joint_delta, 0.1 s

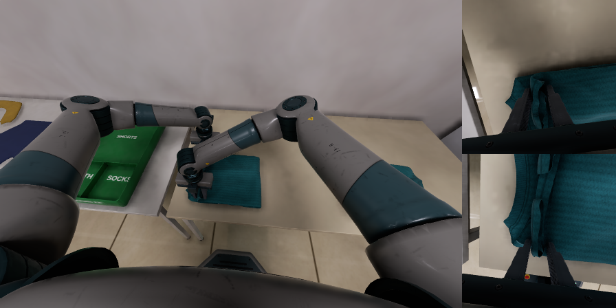R joints 81 -9 -114 97 -103 68 -69, 406 168 40, 0 1 -100, 0 -100 -1, 33. L joints 78 31 -104 91 79 -71 64, 618 168 40, 0 1 -100, 0 -100 -1, 32. Torso joints 753. Base. Head 5 52. Camera 131 9 711, 61 5 -79, 9 -100 0

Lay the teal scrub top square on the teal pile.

R499511501510487489503506 L503493494506490490517506 B500500500
